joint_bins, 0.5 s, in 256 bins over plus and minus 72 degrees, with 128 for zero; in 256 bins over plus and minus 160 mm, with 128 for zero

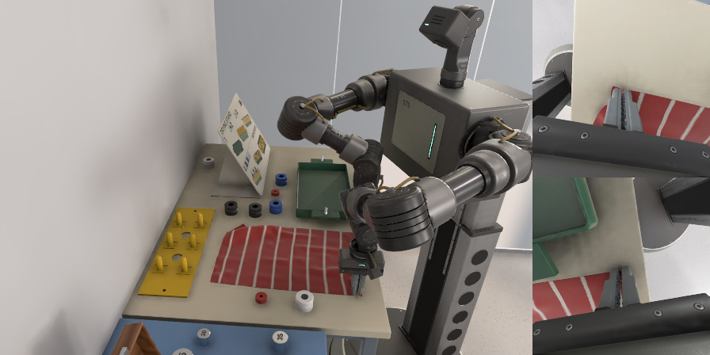R joints 88 -13 -121 135 -68 -22 -15, 238 -49 13, 0 0 -100, -94 35 0, 5. L joints 91 24 -120 129 -66 -18 80, 364 189 14, 1 0 -100, 94 -35 1, 3. Torso joints 775. Base. Camera 829 931 838, -24 -84 -49, -96 27 0

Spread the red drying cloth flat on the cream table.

128 127 128 129 128 128 130 38 127 129 127 132 127 126 132 85 127 128 128 128
